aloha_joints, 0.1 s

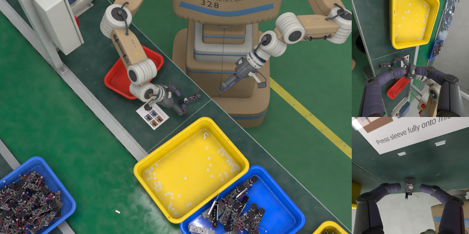R joints 114 24 -117 68 -59 54 -60, 468 -152 761, -24 54 -81, -91 -42 0, 36, tips 0 -27 130, 0 26 131. L joints 113 20 -73 91 -64 0 -55, 518 -17 940, 40 -65 -65, 57 -37 73, 16, tips 0 17 130, 0 -16 130. Torso joints 269. Camera 1268 -61 2387, -41 -6 -91, -6 100 -4
[1.965, 0.343, -1.269, 1.588, -1.114, -0.005, -0.954, 0.13, 0.000, 0.017, 0.130, 0.000, -0.016, 0.130, 1.994, 0.418, -2.034, 1.183, -1.025, 0.948, -1.047, 0.29, 0.000, -0.027, 0.130, 0.000, 0.026, 0.131, 0.269]

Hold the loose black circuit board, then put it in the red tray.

[1.965, 0.343, -1.269, 1.588, -1.114, -0.005, -0.954, 0.13, 0.000, 0.017, 0.130, 0.000, -0.016, 0.130, 1.966, 0.415, -2.050, 1.144, -1.008, 0.981, -1.070, 0.29, 0.000, -0.027, 0.130, 0.000, 0.027, 0.131, 0.269]
